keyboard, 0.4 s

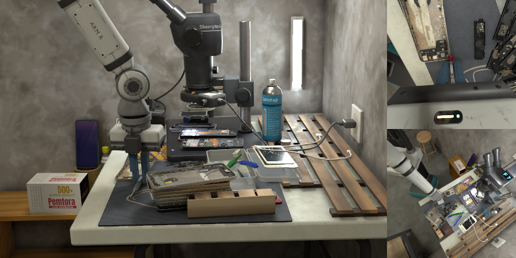R -135 432 1172, 1 100 9, 98 1 -19, 12. Camera 450, -1 27 96, 100 4 0

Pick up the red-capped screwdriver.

> a1 r25 s2 e8 x2
